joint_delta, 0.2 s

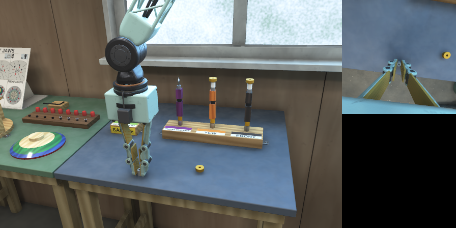R joints -4 52 93 0 35 95, 873 58 29, 0 0 -100, -100 2 0, 14. Torso joints 156. Base. Camera 562 721 515, 27 -87 -41, -96 -28 -5

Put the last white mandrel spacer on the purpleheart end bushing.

R502492501501505498495 B500500500
